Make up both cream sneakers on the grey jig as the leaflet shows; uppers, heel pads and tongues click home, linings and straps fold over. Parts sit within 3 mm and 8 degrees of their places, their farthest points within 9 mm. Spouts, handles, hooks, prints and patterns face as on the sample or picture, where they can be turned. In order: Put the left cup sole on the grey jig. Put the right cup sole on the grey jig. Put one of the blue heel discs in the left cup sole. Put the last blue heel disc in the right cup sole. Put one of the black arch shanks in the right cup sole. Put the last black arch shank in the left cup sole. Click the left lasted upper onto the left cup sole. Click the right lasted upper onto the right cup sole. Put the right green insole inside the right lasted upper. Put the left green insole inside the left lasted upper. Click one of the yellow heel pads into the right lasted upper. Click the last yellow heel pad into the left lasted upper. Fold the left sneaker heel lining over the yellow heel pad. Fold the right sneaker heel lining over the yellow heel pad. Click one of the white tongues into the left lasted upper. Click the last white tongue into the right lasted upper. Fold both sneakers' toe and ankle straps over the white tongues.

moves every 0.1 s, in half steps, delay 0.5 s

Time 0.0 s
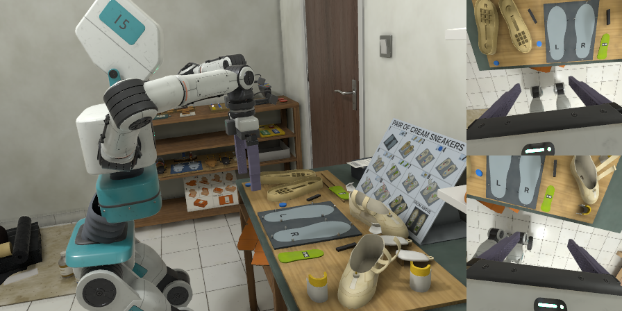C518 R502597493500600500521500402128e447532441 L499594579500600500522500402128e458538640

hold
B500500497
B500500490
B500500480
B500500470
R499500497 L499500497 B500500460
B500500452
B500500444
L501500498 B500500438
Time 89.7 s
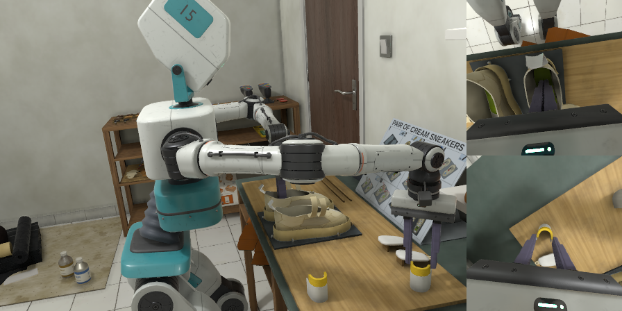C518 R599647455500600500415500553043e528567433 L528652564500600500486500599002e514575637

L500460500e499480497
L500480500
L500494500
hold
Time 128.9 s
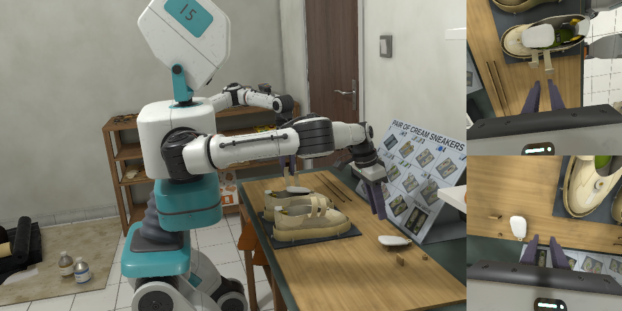C518 R599645516522597503487500599030e539563456 L539634595500600500401500485021e495563656

hold
hold
hold
hold
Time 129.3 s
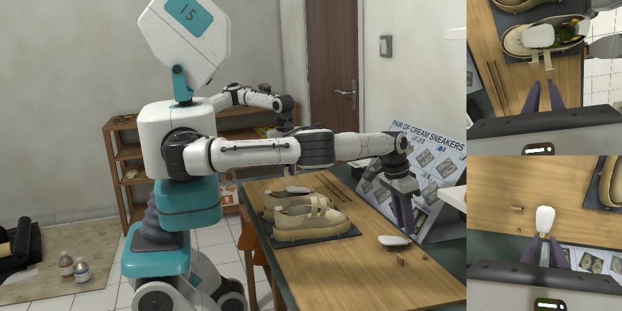C518 R610650501518598503486500599030e539568455 L539634595500600500401500485021e495563656

hold
R499498502
hold
hold
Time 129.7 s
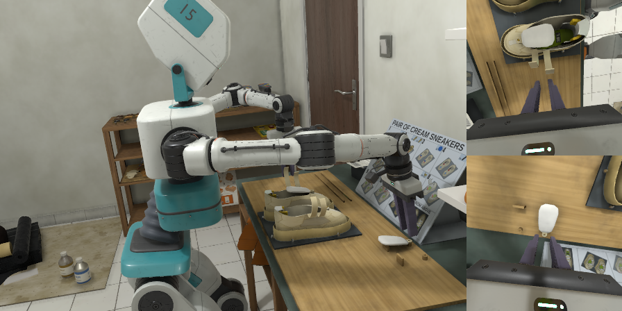C518 R611650500518598503486500599030e539569455 L539634595500600500401500485021e495563656

hold
R504518500499500502500
R507534499
R506536501
R504528500
R504518500
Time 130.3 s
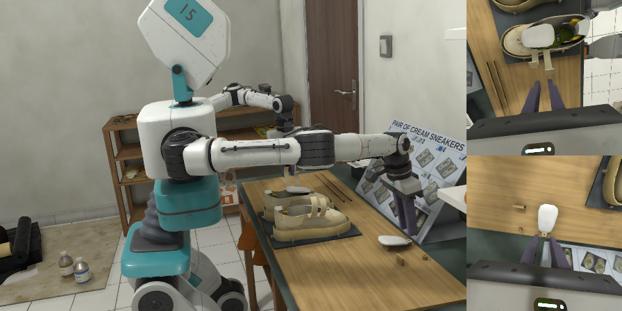C518 R611650500518598503486500599030e539568455 L539634595500600500401500485021e495563656

R503510499
hold
hold
R500498500500500500477
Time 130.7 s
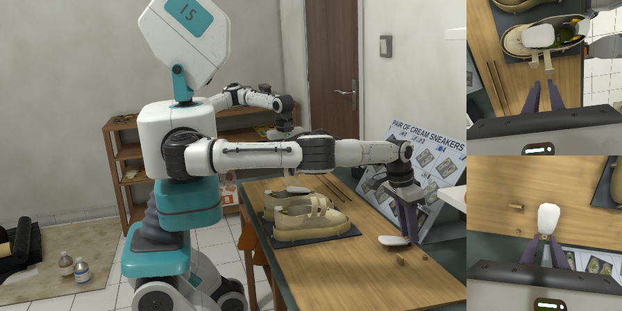C518 R612656500517598502486500599030e539572458 L539634595500600500401500485021e495563656

hold
hold
hold
hold
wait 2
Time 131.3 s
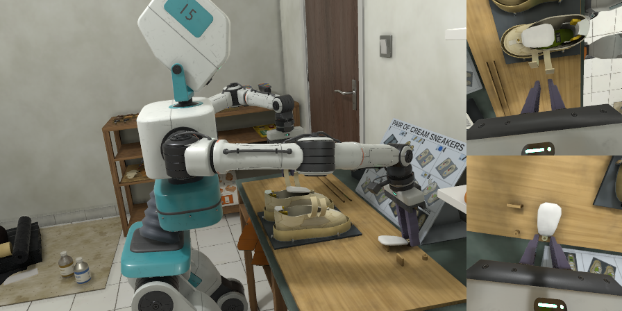C518 R613658500517598502486500599030e540573459 L539634595500600500401500485021e495563656

hold
R496474503
R488446505
R469430518
R450426529
R436422538e486442475
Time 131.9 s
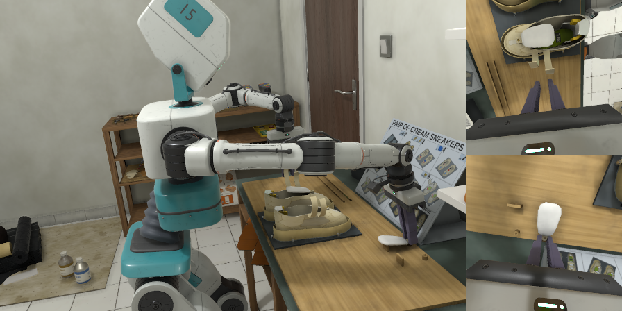C518 R613658500517598502486500599013e540573459 L539634595500600500401500485021e495563656

R428420542
R425420543
R425420543
R424422545
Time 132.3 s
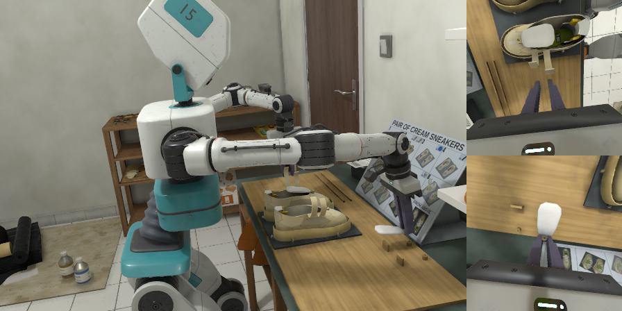C518 R609648502518598503486500599013e539567455 L539634595500600500401500485021e495563656

R421426546
R414444551
R408468555e494464521
R411506554
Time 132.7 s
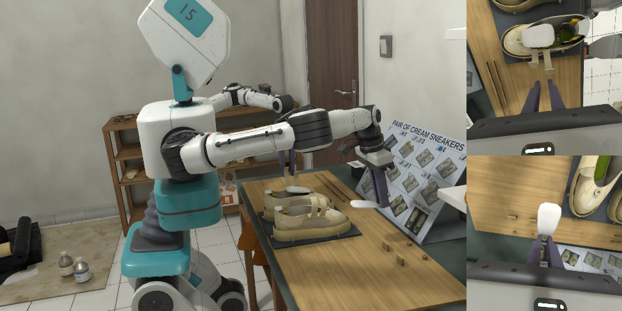C518 R594630511518598502486500599013e536555451 L539634595500600500401500485021e495563656

R418542548
R446576531 L500500500
R475592514
R490580506
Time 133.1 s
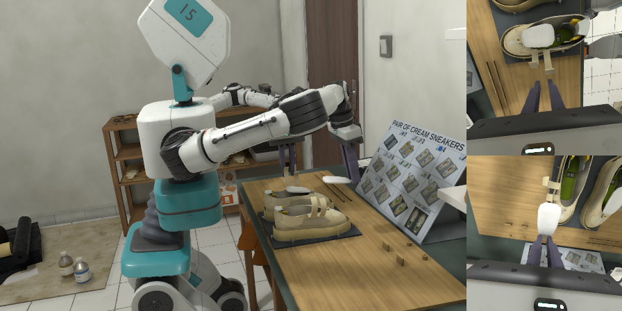C518 R576614521518598503486500599013e533546451 L539634595500600500401500485021e495563656

R496556503
R497528501500500500500
hold
hold
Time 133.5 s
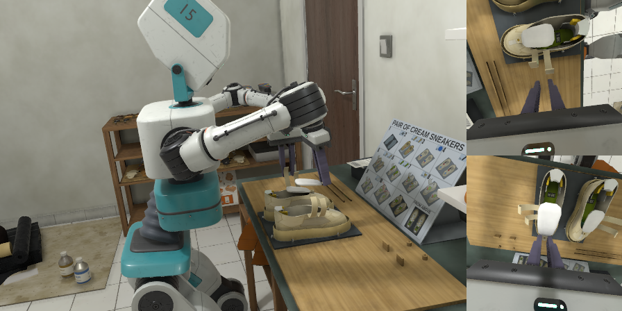C518 R559622531518598502486501599013e534545457 L539634595500600500401500485021e495563656

R515508501
R528516503
R521522504
R508520502
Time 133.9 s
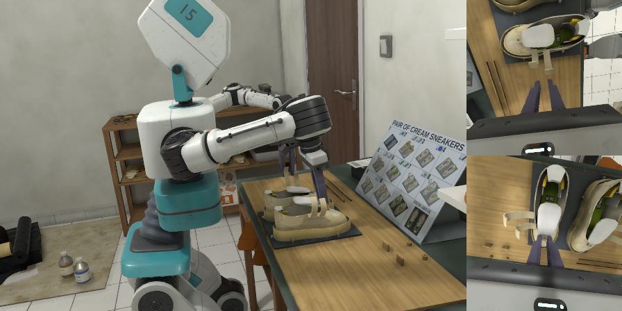C518 R558635532517598502486500599013e537551458 L539634595500600500401500485021e495563657

R503514499
R500510500
R500508500
R500510500
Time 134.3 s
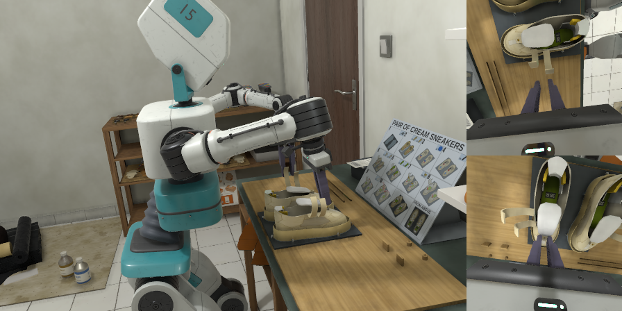C518 R561637532517599502486500599013e537553459 L539634595500600500401500485021e495563657

R500514500501500503500
R500518500
R500520500
R500524500
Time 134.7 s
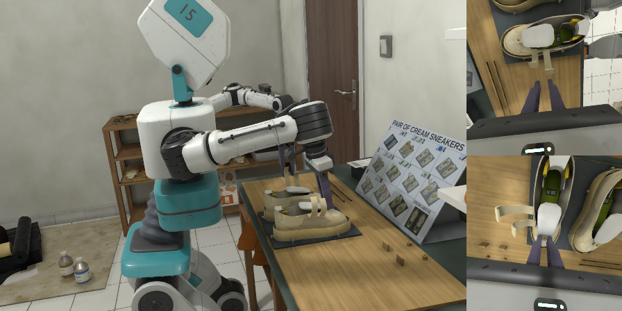C518 R562640532517599502486500599013e538554460 L539634595500600500401500485021e495563657

R500526500
R500528500
hold
hold
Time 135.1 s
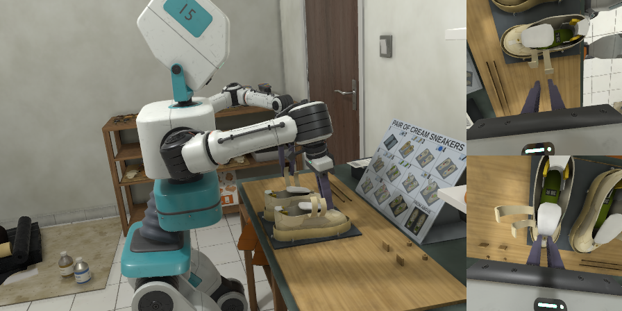C518 R562640532517599502486500599013e538555460 L538634595500600500401500485021e495563657

R500520500
R500514500500500500512
R500506500e499494502
R500500500
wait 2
R500498500
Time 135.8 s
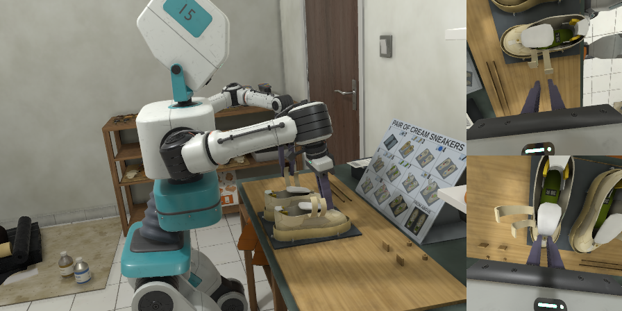C518 R562640533517599502486500599013e538555460 L538634595500600500401500485021e495563657

R502494501
R501470498500502500500
R500440496500506500500
R496414487499518502500
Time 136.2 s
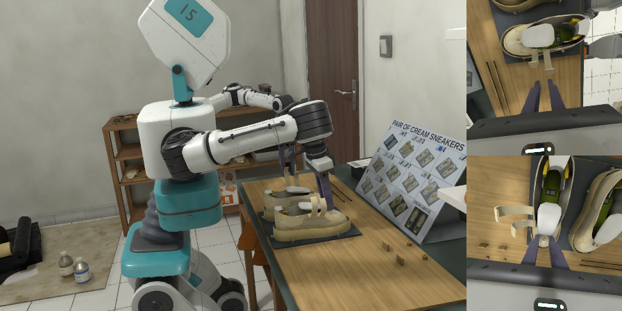C518 R562640533516599502486500599025e538554460 L539634595500600500401500485021e495563657

R492404476500534504495
R488420465500548504500
R488444456499558506500
R487468455501564507500e482474478
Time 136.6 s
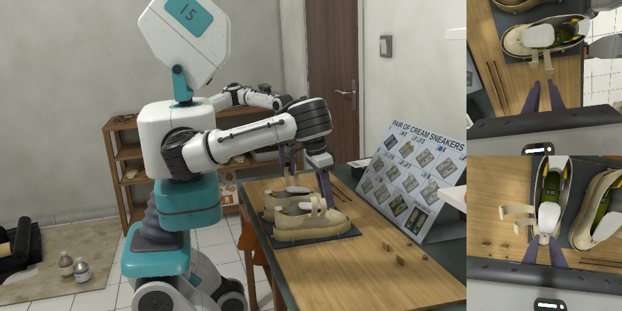C518 R562636532517599502488500599025e537552459 L539634595500600500401500485021e495563657

R487484455503564508500
R485492454503564508500
R485496454504564506500
R486504457504562504500
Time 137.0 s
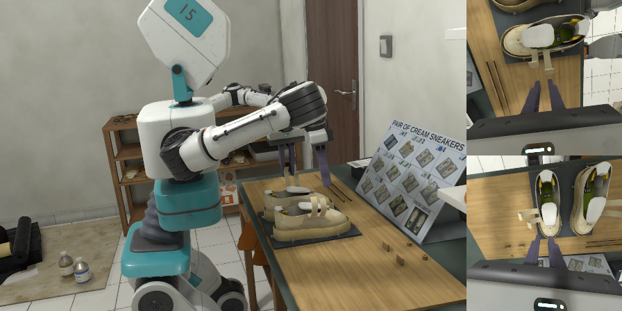C518 R560617526514599498517500599020e534543455 L539634595500600500401500485021e495563657

R487514458504562504500
R487528458504564504500
R487542460504562504500
R489564468505550503500e489520468
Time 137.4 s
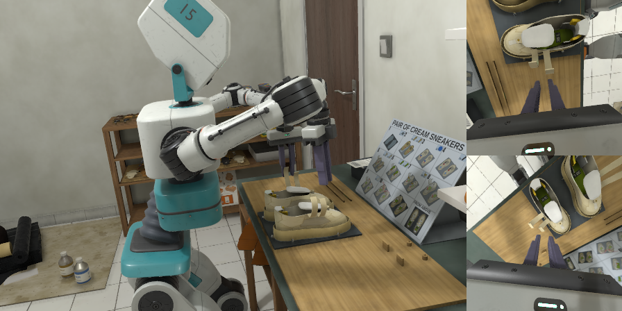C518 R557613516506600495562500578020e530540449 L539634595500600500401500485021e495563657

R492578476504536502500
R495566484502524501500
R497546492502514501500
R500524496
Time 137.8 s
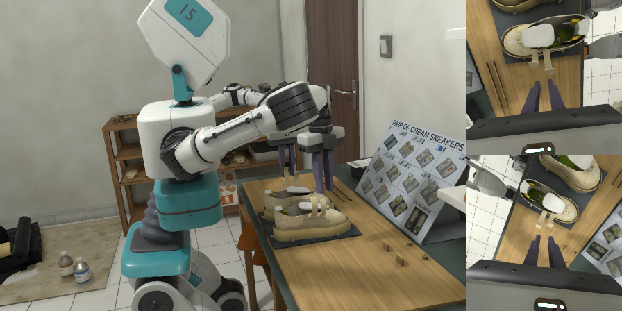C518 R554616508502600497589500545020e526541440 L539634595500600500401500485021e495563657

hold
hold
hold
R500514509 L501516494
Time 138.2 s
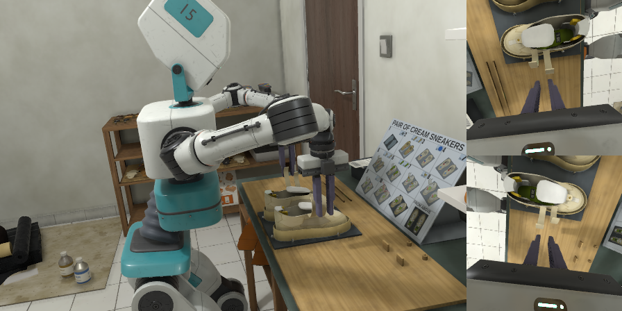C518 R552632502500600500599500515020e525546434 L539634595500600500401500485021e495563657

R499526515 L503528486
R497518523 L504520478e520498483
R495498529501502498500 L504498470e521488481
R496474536 L504472464e521484479
R496458540500500500500 L504458460
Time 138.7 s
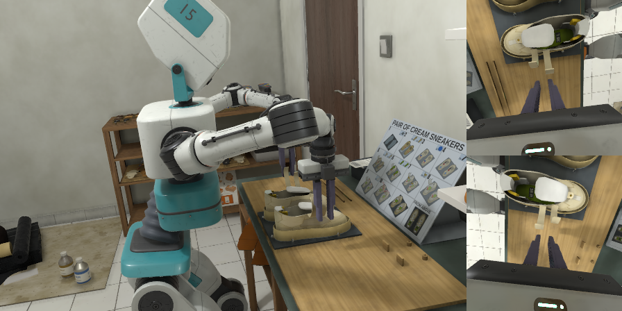C518 R552634501499600500599501514020e525548434 L539634595500600500401500485021e495563657

R494460539 L506460461
R494468539499500502500 L506468461499500502500
R495482542499500511500 L506482456497500510500
R494492548499500520500 L506492452496500521500
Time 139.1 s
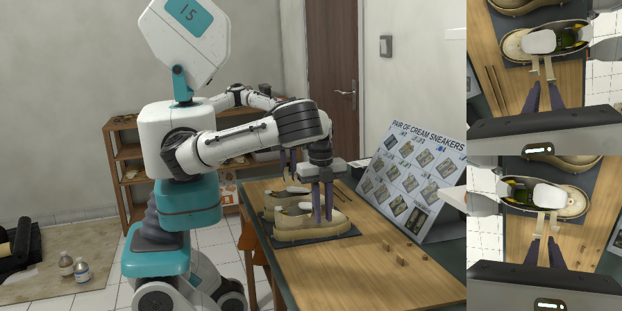C518 R552637506500600500599500513020e528549438 L539637590500600500401500485021e499563653

R495506551496500525500 L507506450496502527500
R493514550496500525500 L507514450496502525500
R494520544498500517500 L505520458498500517500
R495520533500500509500 L505520467
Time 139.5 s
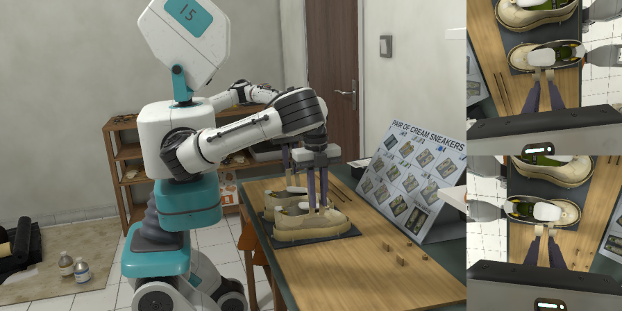C518 R550629515500600499599500513020e530544445 L541629582499600500401500485021e505559647

R497516519 L503516481499500502500
R498512508 L502512492
R501510503 L502510496
R500508500 L500508500
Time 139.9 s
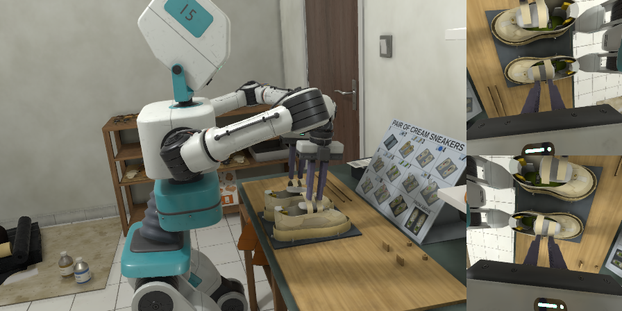C518 R549629526482598497598518513020e536548459 L542629571482598498403481486021e514562636

R501508498 L500508500
R501504498501500498500 L500506500499500497500
R501486498501500489500 L499490502501500489500e493482510
R501466498503500481500 L499470502503500481500e488468514
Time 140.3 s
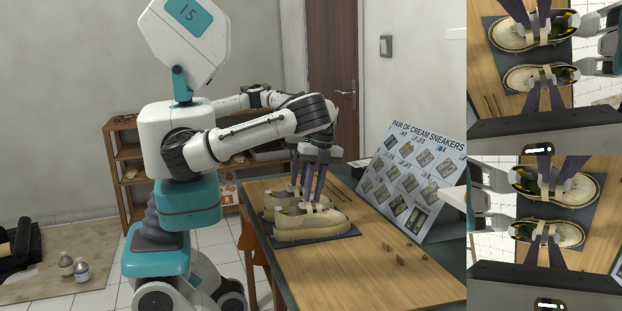C518 R548633531478598497597522513020e538551464 L543633566478597497404478486021e517564631

R497446492504500475500 L494448508504500473500e479456523
R495438479503500472540 L488438519505500471540
R486448448503500481540e462454436 L472448546503500481540
R477462417501500494540 L456462574501500494540
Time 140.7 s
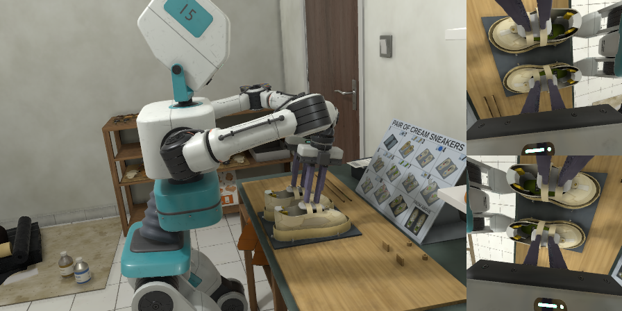C518 R548634531479598497597521513020e538551464 L543634566479598497403478486021e517564631

R472472403500500500540 L448472586500500500540
R471474401499500502540 L445474587499500502532
R474476404497500501532 L449474584
R476480414 L453478575
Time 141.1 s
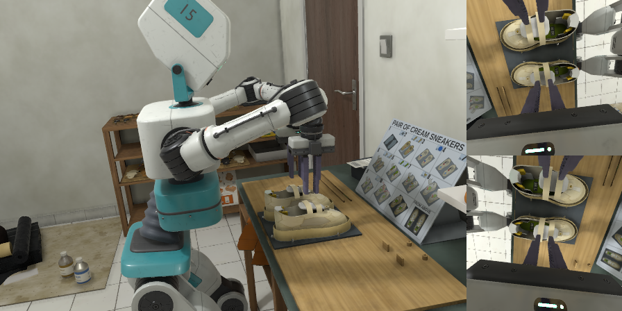C518 R548624528497600499599503513020e533541457 L542624568497600500401497486021e513556636

R481484435 L465484556
R488490456 L477490538e462500521
R496496478 L488496519e483496507
L496498507
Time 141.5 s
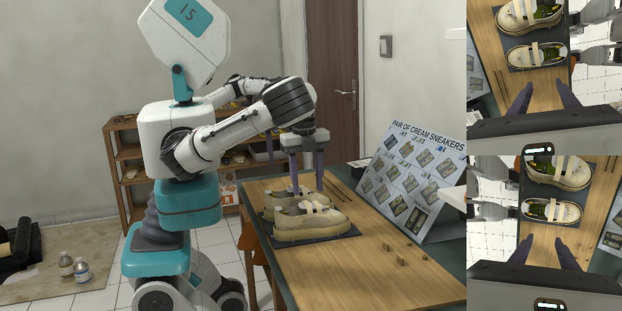C518 R542616509501600501599499513060e523538436 L531616585501600499401501485061e497555653

L499500502502500501500
hold
R498500499
hold
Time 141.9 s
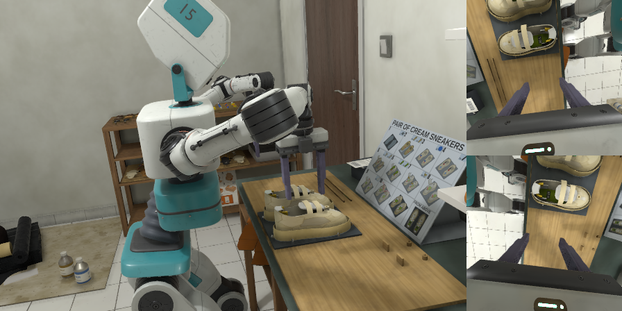C518 R538612494501600500599499513080e513541423 L523613598501600499401501486080e484556662

hold
hold
hold
hold
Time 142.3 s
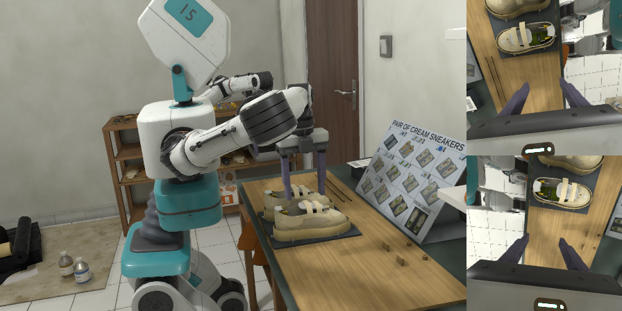C518 R538612493500600500599500513080e513542423 L522612599500600500401500485080e484556662

hold
hold
hold
hold
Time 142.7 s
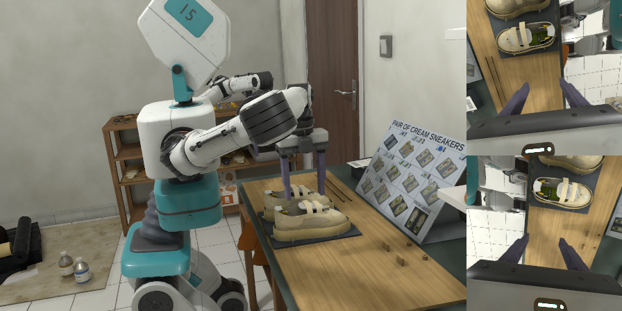C518 R538612493500600500599500513080e513542423 L522612599500600500401500485080e484556662

hold
hold
hold
hold
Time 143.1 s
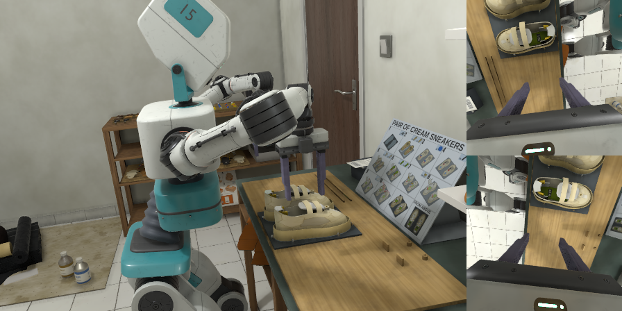C518 R538612493500600500599500513080e513542423 L522612599500600500401500485080e484556662

done
